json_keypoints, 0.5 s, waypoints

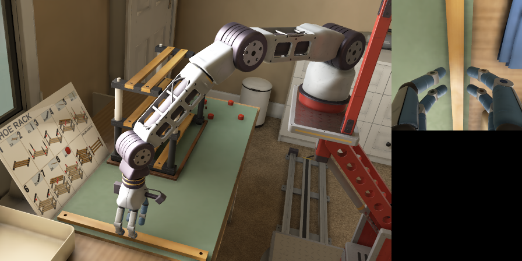R 636 549 55, 0 0 -100, 0 100 0, 36, tips 19 -26 146, 18 26 146, -18 27 146, -18 -26 147. Base. Camera 331 1356 855, 17 -86 -49, -96 -25 11
{"arm": {"points": [635.8, 549.1, 174.6, 635.8, 520.9, 54.6, 636.0, 577.2, 54.6], "thumb": [18.7, -26.3, 146.2], "index": [18.4, 25.9, 146.0], "middle": [-18.4, 26.5, 146.3], "ring": [-18.4, -26.4, 146.6]}, "base": [0.0, 0.0, 0.000]}

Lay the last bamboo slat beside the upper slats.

{"arm": {"points": [636.6, 548.6, 145.3, 636.6, 524.9, 25.3, 636.7, 572.8, 25.4], "thumb": [18.7, -22.3, 146.2], "index": [18.4, 21.9, 146.0], "middle": [-18.4, 22.5, 146.3], "ring": [-18.4, -20.5, 146.6]}, "base": [-0.1, -0.1, 0.000]}
